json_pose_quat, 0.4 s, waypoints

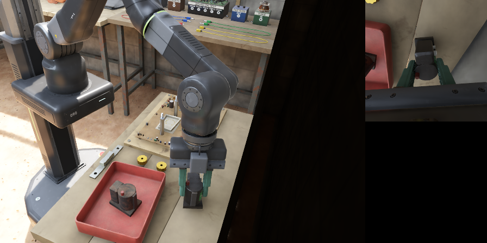R 733 -153 899, 10 -14 -98, 80 60 0, 38. Camera 922 -502 1375, -44 67 -59, 81 59 6
{"arm": {"position": [0.733, -0.153, 0.899], "rotation": [0.078, 0.445, 0.891, -0.041], "gripper": 0.038}}

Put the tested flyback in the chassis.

{"arm": {"position": [0.721, -0.137, 0.979], "rotation": [0.086, 0.158, 0.983, -0.015], "gripper": 0.028}}
